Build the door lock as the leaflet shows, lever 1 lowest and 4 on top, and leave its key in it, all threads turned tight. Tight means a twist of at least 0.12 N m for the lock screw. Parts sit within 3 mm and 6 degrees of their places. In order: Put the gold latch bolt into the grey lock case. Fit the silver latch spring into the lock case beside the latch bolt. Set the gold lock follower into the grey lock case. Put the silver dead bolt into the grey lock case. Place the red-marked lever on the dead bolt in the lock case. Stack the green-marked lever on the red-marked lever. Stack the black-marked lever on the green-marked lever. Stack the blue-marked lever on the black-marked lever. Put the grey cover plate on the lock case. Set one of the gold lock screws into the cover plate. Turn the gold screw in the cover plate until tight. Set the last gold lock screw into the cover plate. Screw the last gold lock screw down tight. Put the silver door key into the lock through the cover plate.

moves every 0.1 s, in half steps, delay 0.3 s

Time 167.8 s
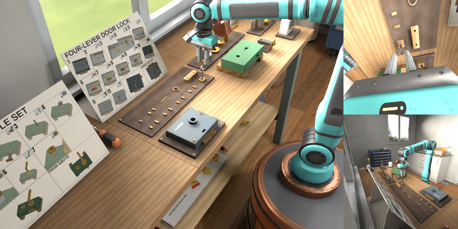C541 R523697559500600500420500560022

R500512498500498500500
R498526500
R498538500
R500538500
R502530498
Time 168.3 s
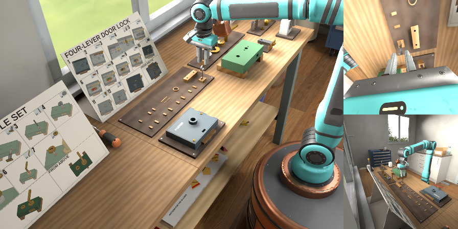C541 R523697559500600500420500560022

R502520498
R502510498
hold
hold
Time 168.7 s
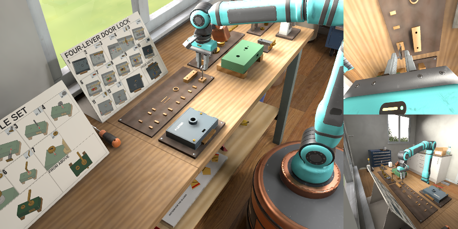C541 R523704559500600500419500559022

R502498500500500500478
hold
hold
hold
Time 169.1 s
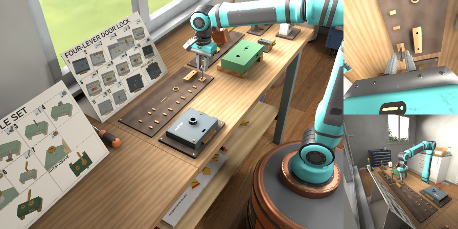C541 R523705559500600500419500559022

hold
hold
R502482500
R503466496500500502500
R500450484501500506500
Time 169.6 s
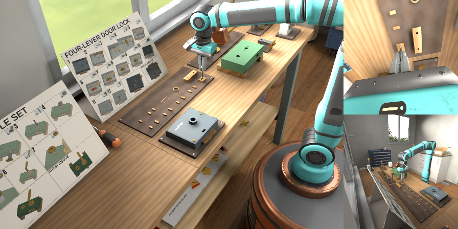C541 R523705559500600500419500559004

R499444462501500510500
R495448429502500514500
R493454400502498518500
R491464380501500520500
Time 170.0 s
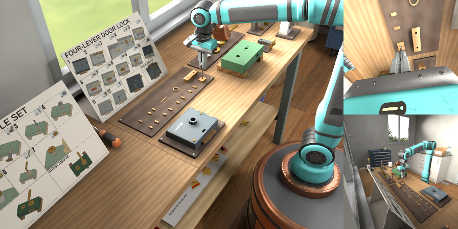C541 R523700558499600500419499559004

R491472370499500522500
R491478368499500520500
R491482366500498516500
R493486366499500510500
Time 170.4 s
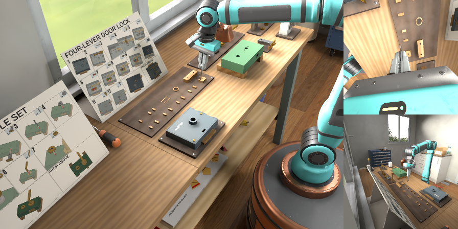C541 R521693541489599502420490559004

R495490366
R498494365498500498500
R500496365497498492500
R500498363498498484500
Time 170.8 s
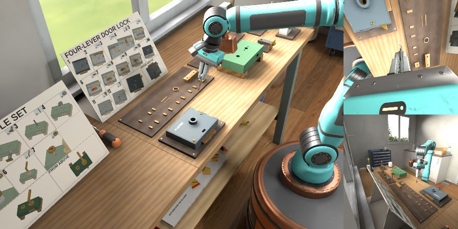C541 R519690519480598502421483559004

R500502365497500479500
R500506365497500477500
R502510373497500479500
R504518394496500481500
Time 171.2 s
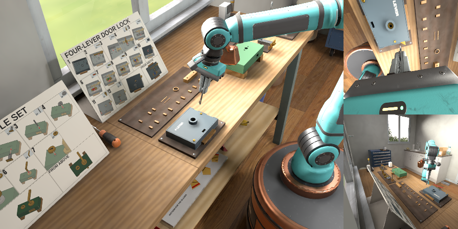C541 R519690496485599502420487559004

R504522422496500485500
R502522454497500490500
R503518480
hold
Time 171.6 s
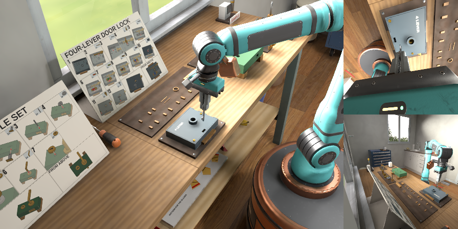C541 R519692475498600500420498559004

R502504500
R502500500
hold
hold
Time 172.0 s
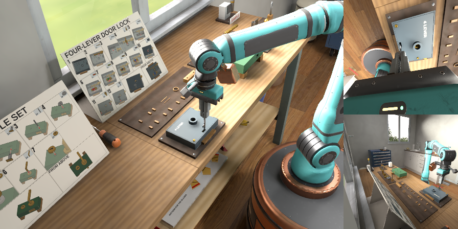C541 R519695472500600500419500559004

hold
R504500501
R504504501
R504508501
R504510501
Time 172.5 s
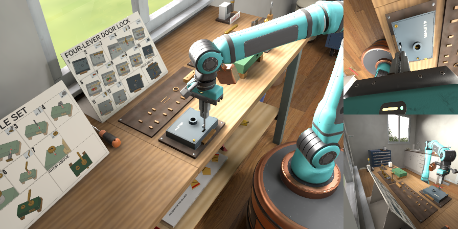C541 R519695472500600500419500559004

R502516500
R502522500
R502522500
R502518500
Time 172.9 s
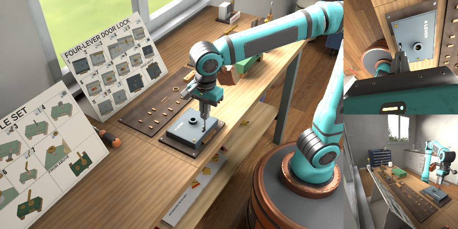C541 R519697472500600500419500559004

R504518501
R504520501
R502516498
hold
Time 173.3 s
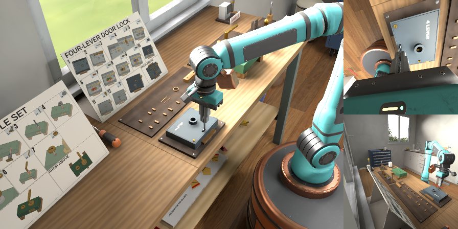C541 R519701472500600500419500559004

hold
R504498501
hold
R504498501500498500512
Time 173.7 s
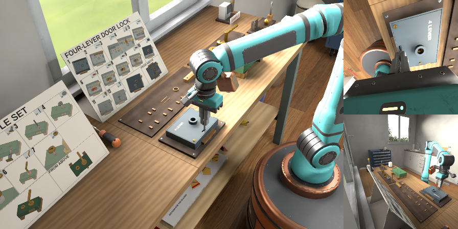C541 R519703472500600500419500559004

hold
hold
R502498500
R502496500500500502534
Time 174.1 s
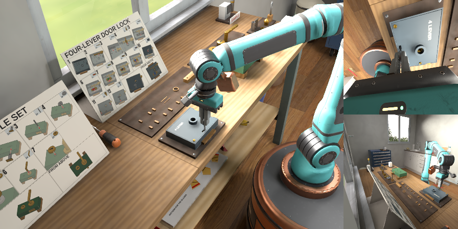C541 R519703472500600500419500559015

R502486500
R502472500
R502448500499500504500
R504430501497500508500
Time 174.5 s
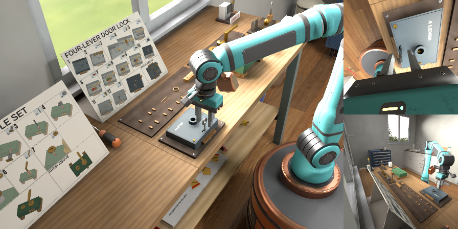C541 R519703472500600500419500559047

R512416502495500520500
R524414505492500529500
R541418509491500535500
R553428513489500535500
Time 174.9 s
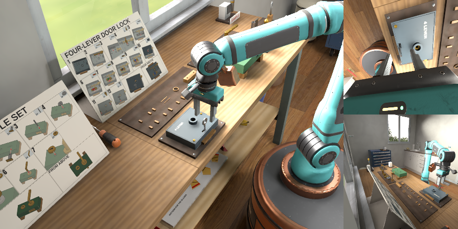C541 R519695472497600499419498559050

R553444513492500527500
R547460512493500521500
R533474508496500514500
R523484507
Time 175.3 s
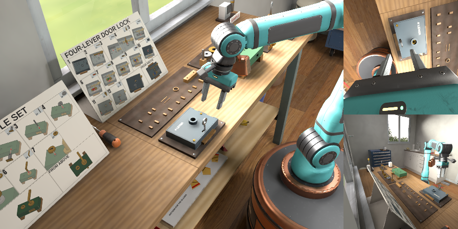C541 R525682474478597494420486559050

R516490502499500504500
R508496501
hold
hold
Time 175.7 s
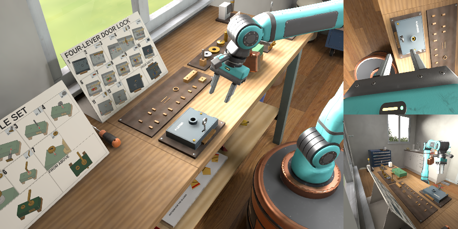C541 R531678475470595492422481559050

hold
hold
hold
hold
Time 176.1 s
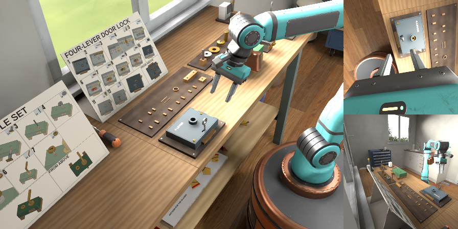C541 R531678476470595492422481559050

hold
hold
hold
hold
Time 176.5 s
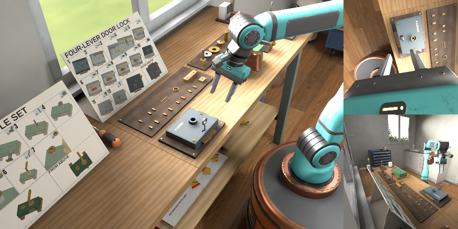C541 R531677476470595492422481559050

done
